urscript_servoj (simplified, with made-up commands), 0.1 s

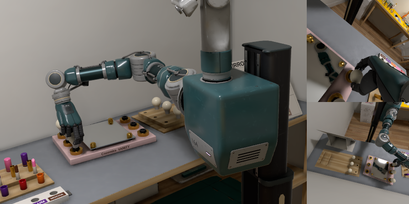R joints 64 92 -69 79 112 -96 -115, 351 -552 91, 5 -24 -97, -21 95 -25, 37, tips 15 21 124, 24 73 126, 6 72 125, -10 40 60, -21 40 55. Torso joints 629. Base. Camera 510 845 677, -31 -90 -32, -94 34 -7
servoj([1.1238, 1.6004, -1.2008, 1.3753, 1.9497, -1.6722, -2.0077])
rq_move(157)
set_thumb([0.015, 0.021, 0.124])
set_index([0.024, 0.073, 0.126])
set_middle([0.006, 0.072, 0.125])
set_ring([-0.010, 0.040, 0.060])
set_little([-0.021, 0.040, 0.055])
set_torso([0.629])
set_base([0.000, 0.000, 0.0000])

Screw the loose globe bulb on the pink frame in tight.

servoj([1.1402, 1.6855, -1.2483, 1.4342, 2.0256, -1.4492, -1.5415])
rq_move(197)
set_thumb([0.016, 0.038, 0.121])
set_index([0.023, 0.064, 0.124])
set_middle([0.006, 0.064, 0.123])
set_ring([-0.010, 0.041, 0.057])
set_little([-0.021, 0.040, 0.054])
set_torso([0.625])
set_base([0.000, 0.000, 0.0003])
